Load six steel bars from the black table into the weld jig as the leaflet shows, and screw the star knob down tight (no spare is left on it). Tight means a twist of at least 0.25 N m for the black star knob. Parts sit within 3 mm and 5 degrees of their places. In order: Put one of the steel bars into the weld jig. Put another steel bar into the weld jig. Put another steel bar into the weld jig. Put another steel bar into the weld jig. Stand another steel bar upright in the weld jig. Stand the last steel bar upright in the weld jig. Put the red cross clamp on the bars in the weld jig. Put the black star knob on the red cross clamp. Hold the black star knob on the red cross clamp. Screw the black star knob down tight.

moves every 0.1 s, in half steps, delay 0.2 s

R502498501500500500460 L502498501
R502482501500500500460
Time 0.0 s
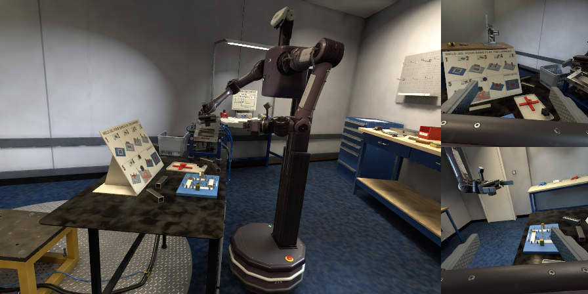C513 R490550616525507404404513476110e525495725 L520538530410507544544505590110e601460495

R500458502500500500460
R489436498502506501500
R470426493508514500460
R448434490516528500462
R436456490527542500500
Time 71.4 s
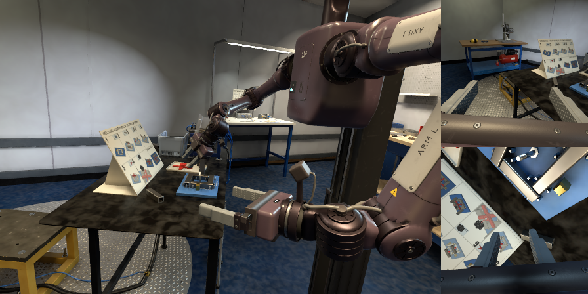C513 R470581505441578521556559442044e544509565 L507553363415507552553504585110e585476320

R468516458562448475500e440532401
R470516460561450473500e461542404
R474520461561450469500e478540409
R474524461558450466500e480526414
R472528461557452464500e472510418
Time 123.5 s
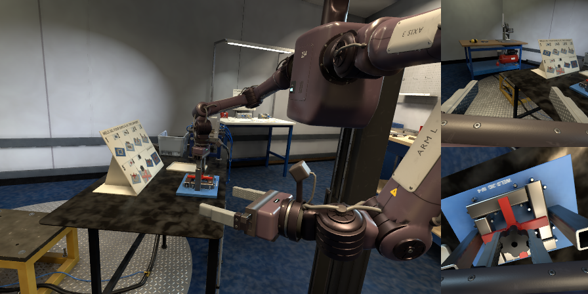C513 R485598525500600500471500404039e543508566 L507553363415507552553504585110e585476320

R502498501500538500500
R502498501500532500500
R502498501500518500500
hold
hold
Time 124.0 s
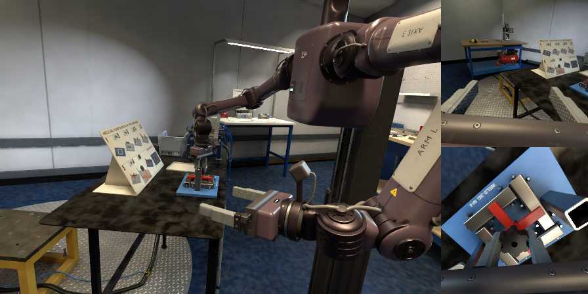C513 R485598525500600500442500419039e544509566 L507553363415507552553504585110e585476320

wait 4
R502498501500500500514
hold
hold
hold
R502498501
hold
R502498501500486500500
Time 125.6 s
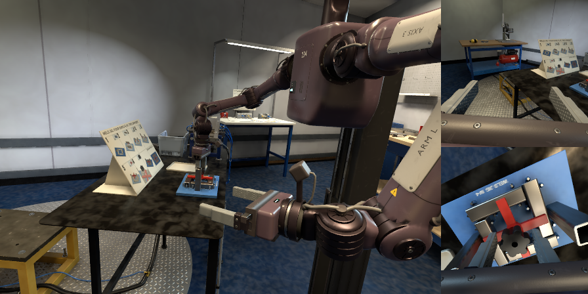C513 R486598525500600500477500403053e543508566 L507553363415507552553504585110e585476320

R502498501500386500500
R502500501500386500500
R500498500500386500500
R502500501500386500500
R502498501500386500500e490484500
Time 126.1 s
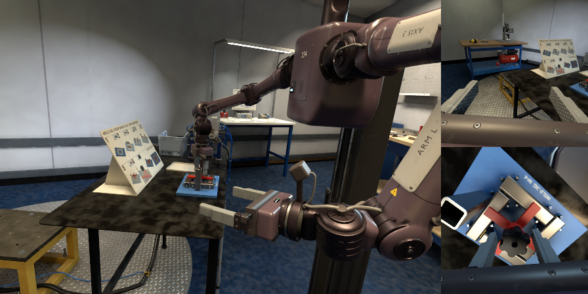C513 R485598526500600500576500435053e542505567 L507553363415507552553504585110e585476320

R502498501500386500500
R500498500500384500500
R502500501500386500500
R502500500498386500500
R502500501498386500500
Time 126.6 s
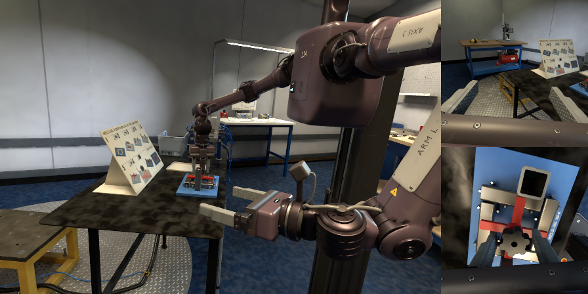C513 R486598526500600500593500537053e540501567 L507553363415507552553504585110e585476320

R502498501500386502500
R502498501500386502500
R502498501500386500500e489486498
R500498502500386500500
R500498500500386500500
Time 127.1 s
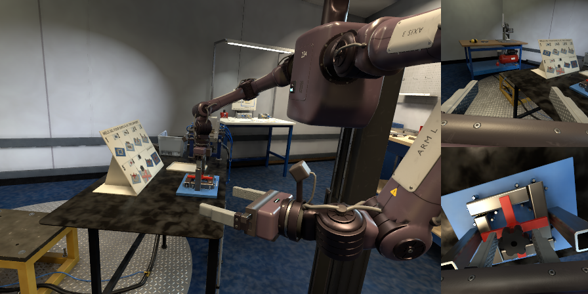C513 R486598526500600500510500600053e538498568 L507553363415507552553504585110e585476320

R502500500500386500500
R502500500500384500500
R502498501500386500500e489486496
R502498501500400500500
R502500501498444500500
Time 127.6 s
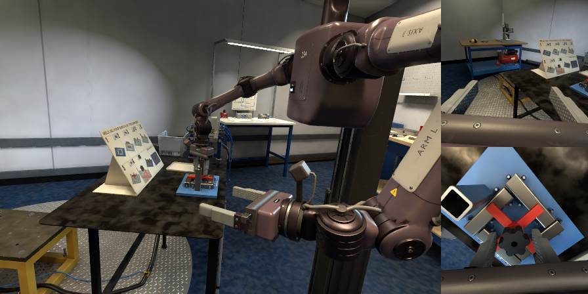C513 R485598525500600500416500554053e536495567 L507553363415507552553504585110e585476320

R502500501
R502498501500498500500
hold
R502500501500500500460
R502500501500500500460
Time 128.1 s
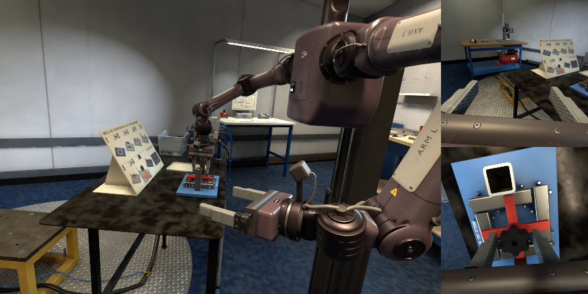C513 R486598526500600500401500510053e536493567 L507553363415507552553504585110e585476320

R502500501500500500460
hold
hold
R502498500500502500460
R502498500500500500490
R502498500500500500490
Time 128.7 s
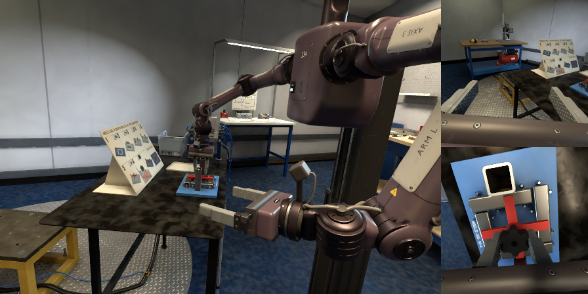C513 R485598526500600500401500511039e536493567 L507553363415507552553504585110e585476320

R502498500500514500490
R502498500500558500500
R502498500500598500500
R502498500500612500500
R502498500500614500500
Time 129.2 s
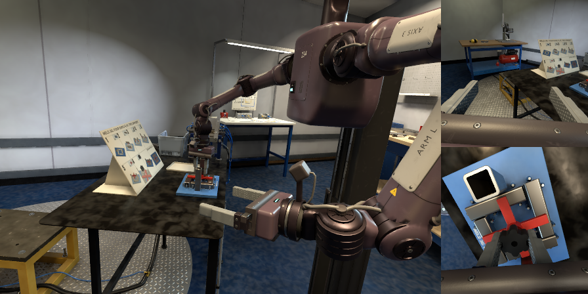C513 R485598526500600500408500539039e536494567 L507553363415507552553504585110e585476320

R502498500500616500500e499510496
R500498500500616500500
R500498500500614500500
R500498500500614500500
R500498502500614500500
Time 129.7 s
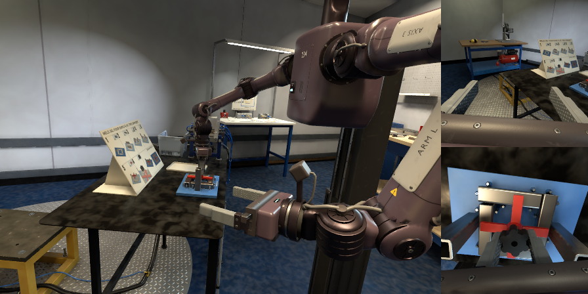C513 R486598525500600500492500600039e538497567 L507553363415507552553504585110e585476320

R500498502500614500500
R500498502500616500500
R500498502500614500500e501508498
R500498502500614500500
R500498502500614500500
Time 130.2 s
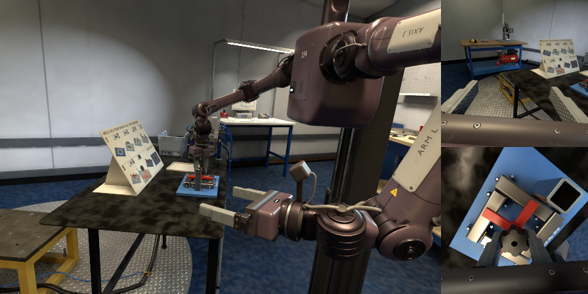C513 R486598525500600500585500553039e539501567 L507553363415507552553504585110e585476320

R501498504500616500500
R503498503500614500500
R503498503500614500500
R503498503500614500500
R503498503500614500500e501508498
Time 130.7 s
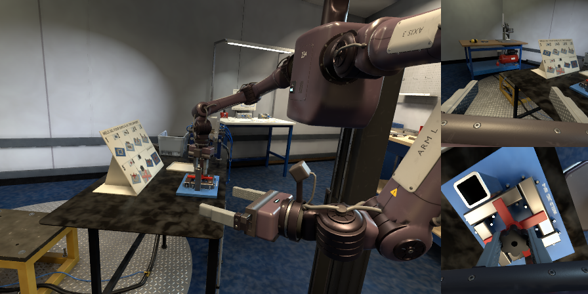C513 R485598525500600500586500449039e541504567 L507553363415507552553504585110e585476320

R503498503500606500500
R502498501500576500500
R504498501500550500500
R504498501500540500500
R504498501500538500500
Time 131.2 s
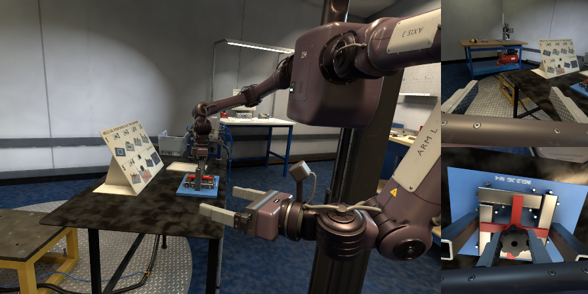C513 R485598525500600500514500401039e542507566 L507553363415507552553504585110e585476320

R504498501500536500500
R504498501500536500500
R504498501500538500500
R504498501500538500500
R504498501500538500500
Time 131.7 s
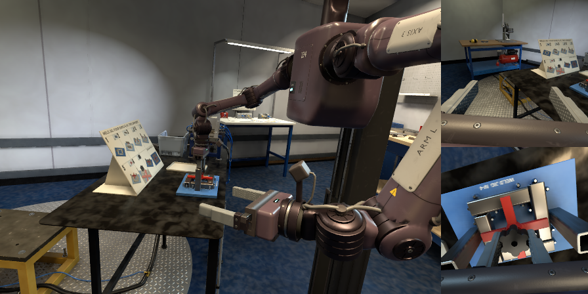C513 R485598525500600500478500402039e543508566 L507553363415507552553504585110e585476320

R504498501500538500500
R504498501500536500500
R504498501500532500500
R504498501500518500500
hold
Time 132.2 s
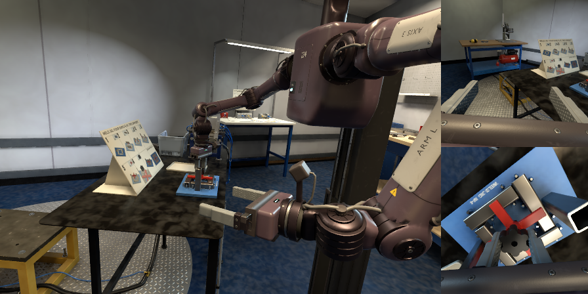C513 R485598526500600500445500416039e544509566 L507553363415507552553504585110e585476320

hold
R504498501500500500514
hold
hold
hold
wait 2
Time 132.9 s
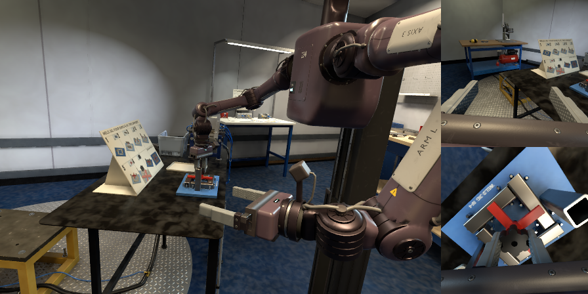C513 R485598526500600500440500420041e544510566 L507553363415507552553504585110e585476320

R502500500500484500500
R500500500500442500500
R500500500500404500500e488486501
R502498501500388500500
R502498501500386500500
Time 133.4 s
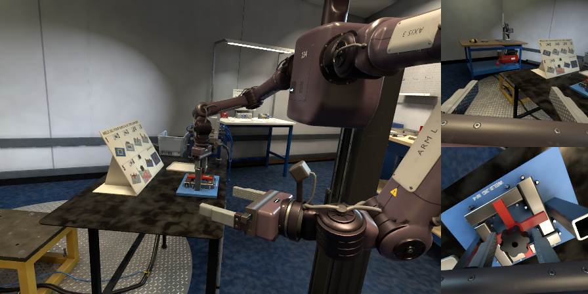C513 R485598526500600500467500406053e544509566 L507553363415507552553504585110e585476320

R502500500500386500500
R500498500500386500500
R502498501500386500500
R502498501500384500500
R502500501500384500500e492484502
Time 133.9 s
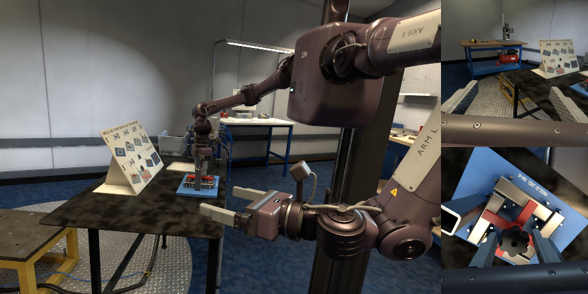C513 R485598525500600500568500427053e542506566 L507553363415507552553504585110e585476320

R500498502498386500500
R502498501498386500500
R502500500500386500500
R500500500500386502500
R502500501500386502500
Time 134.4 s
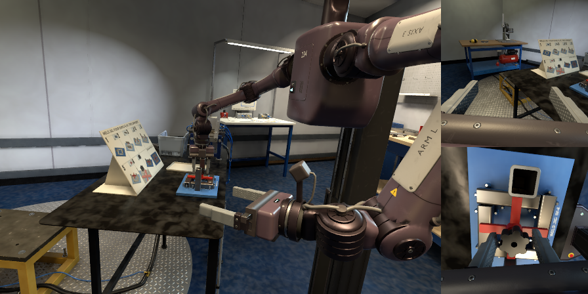C513 R486598526500600500596500527053e540502567 L507553363415507552553504585110e585476320

R502498501500386500500
R502498501500386500500e487482499
R502498501500386500500
R502498501500386500500
R502500500500386500500
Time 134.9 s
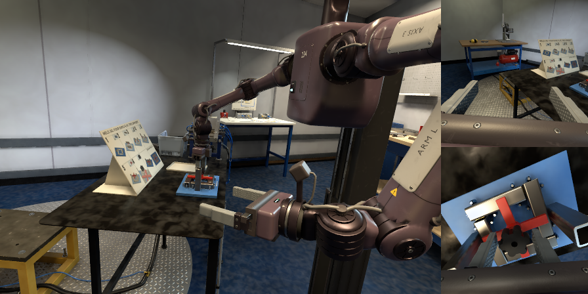C513 R485598526500600500521500598053e538498567 L507553363415507552553504585110e585476320

R502500500500386500500
R502498501498386500500
R500498502498386500500
R502498501500386500500
R502498500500400500500
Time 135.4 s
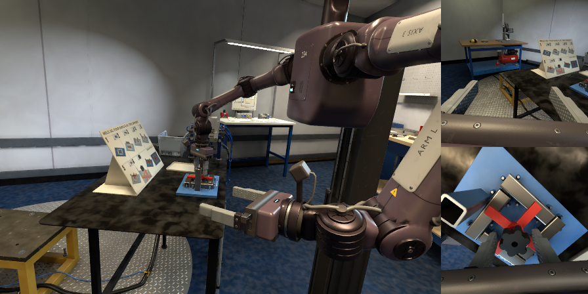C513 R485598526500600500423500564053e536495567 L507553363415507552553504585110e585476320

R502500500500444500500
R500500502500482500500
hold
hold
R502498501500502500460
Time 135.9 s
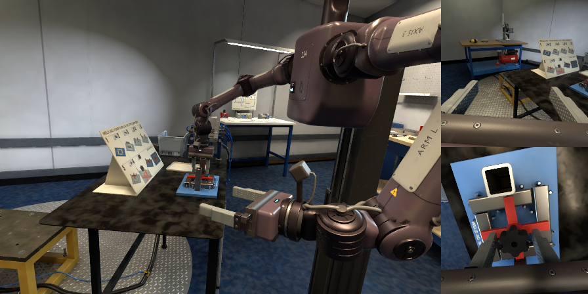C513 R485598526500600500401500510053e535494567 L507553363415507552553504585110e585476320

R502498500500502500460
R502500500500500500460
hold
R502500501500500500460
hold
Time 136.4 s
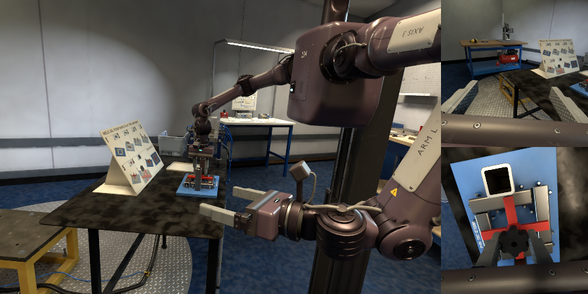C513 R485598525500600500401500511039e535494567 L507553363415507552553504585110e585476320

R502500501500514500500
R502500501500554502500
R502500501500590502500
R502500501500604502500e502506500
R502500501500606502500
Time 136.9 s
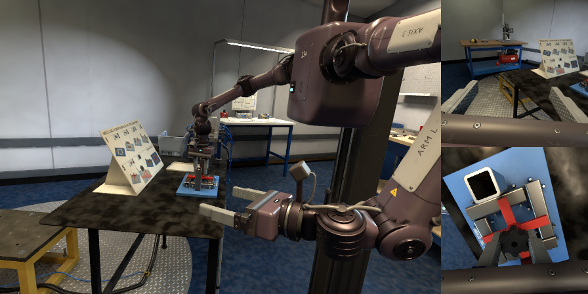C513 R485598525501600500407500538039e536494567 L507553363415507552553504585110e585476320

R502500501500606502500
R502500501500606502500
R502500501500606502500
R502500501500606500500
R502500501500606500500
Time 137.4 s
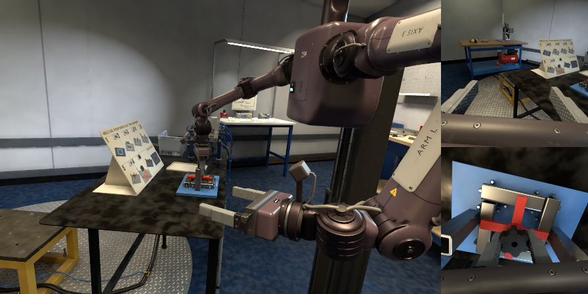C513 R485598525500600500482500598039e537497567 L507553363415507552553504585110e585476320

R502500501502606500500
R502500501502606500500
R502500501502606500500
R502500501502606500500e499506496
R502500501500606500500
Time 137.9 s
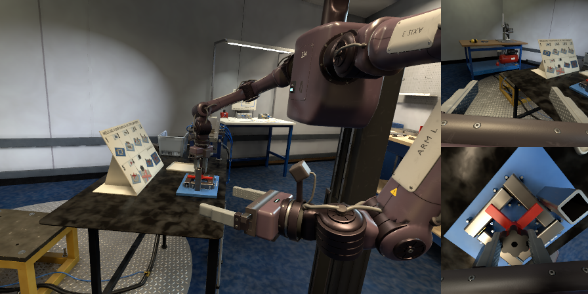C513 R485598525500600500574500567039e539500567 L507553363415507552553504585110e585476320

R502500501500606500500
R502500501500606500500
R502500501500606500500
R502500501500606500500
R502500501500606498500
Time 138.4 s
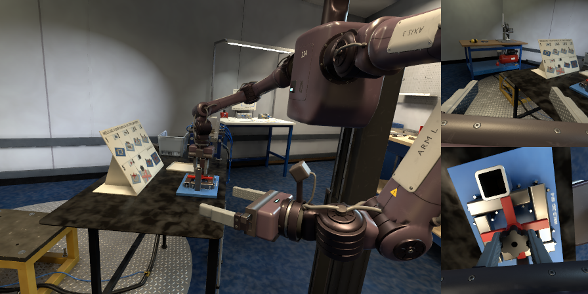C513 R485599525500600500596500473039e541503567 L507553363415507552553504585110e585476320

R502500501500606498500
R502500501500606500500e499508496
R502500501500604500500
R502500501500592500500
R502500501500576500500
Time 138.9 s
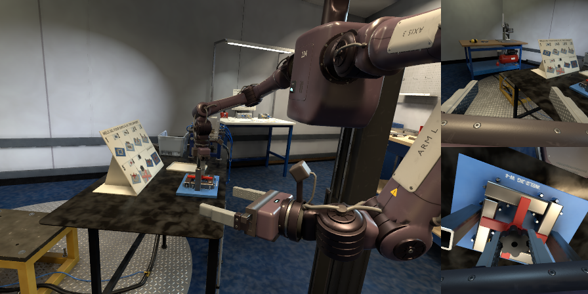C513 R485599525500600500529500404039e542506566 L507553363415507552553504585110e585476320

R502500501500550500500
R502500501500528500500
R502500501498520500500
R502500501500520500500
R502500501500520500500
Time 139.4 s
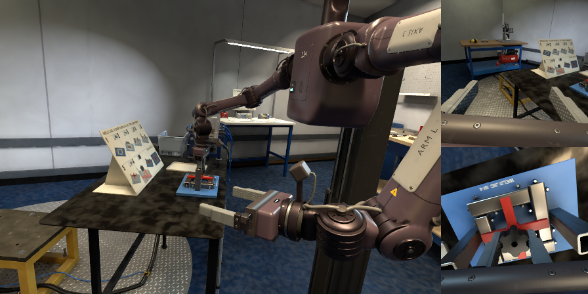C513 R485599525500600500479500402039e543508566 L507553363415507552553504585110e585476320

R502500501500520500500
R502500501500516500500
R502500501500514500500
R502500501500512500500
R502500501500512500500
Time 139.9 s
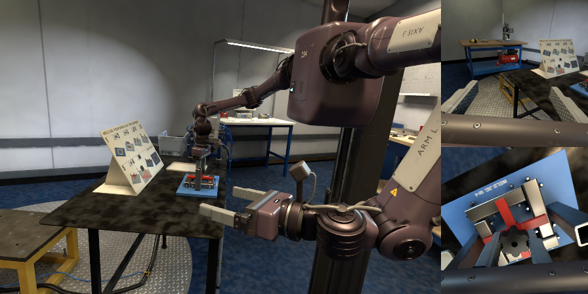C513 R485599525500600500466500406039e543509566 L507553363415507552553504585110e585476320

R502500501500512500500
R502500501500512500500
hold
hold
R502500501500504500531
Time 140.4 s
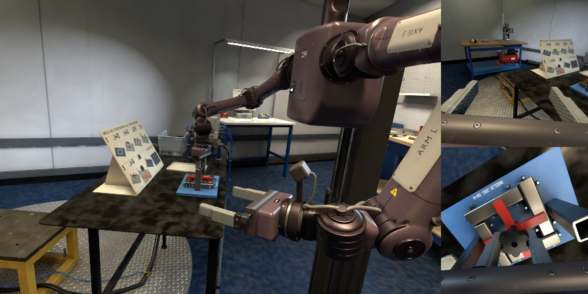C513 R485599525500600500459500409039e544509566 L507553363415507552553504585110e585476320

hold
hold
hold
hold
hold
R500490500
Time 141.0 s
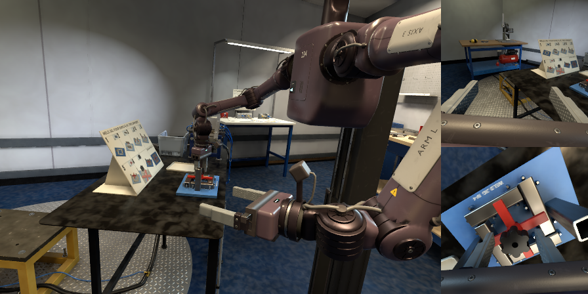C513 R486599526500600500458500409068e544509566 L507553363415507552553504585110e585476320

R502468500500498500500e494480508
R502448501500490502500e491462514
R500444502502472508500e496454519
R499454502505454513500e505460519
R499470502508436517500
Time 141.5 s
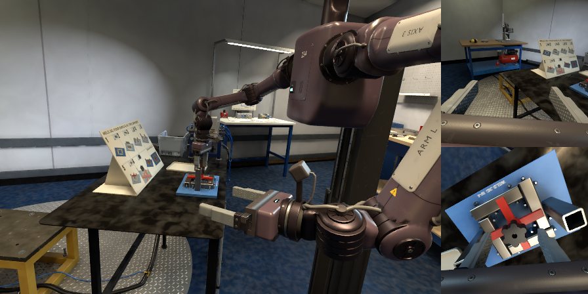C513 R485591525499600501463500407070e543505568 L507553363415507552553504585110e585476320

R497482503510424518500
R497486503515420519500
R497486503519420520500
R496486501523420519500
R496488501525422517500
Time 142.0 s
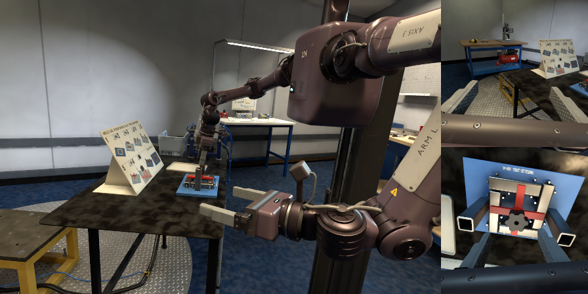C513 R484584526480598504527510404070e548497573 L507553363415507552553504585110e585476320

R496488501529424518500
R497486503533424517500
R497486503535426516500
R496486501539428516500
R498486500542428515500
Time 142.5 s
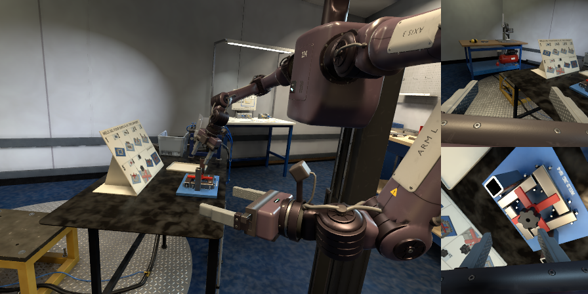C513 R482581526460591508579539453070e554492577 L507553363415507552553504585110e585476320

R497484503544430514500
R497484503547432516500
R499484502551434515500
R499484502552438512500
R496484501552440512500
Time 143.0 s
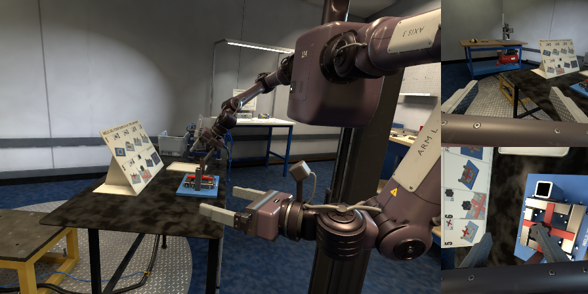C513 R481577526441580512579554529070e561488580 L507553363415507552553504585110e585476320

R496482501554444512500
R496480501556448511500
R499480502556452511500
R499480502556454511500
R499478502547464509500
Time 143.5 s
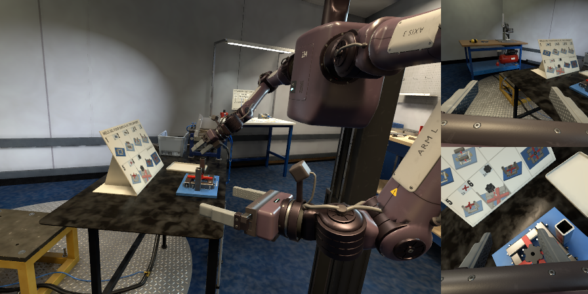C513 R480572526427567514543529586070e564487581 L507553363415507552553504585110e585476320

R498478500534476506500
R498486500519486504500
R500494500
hold
hold
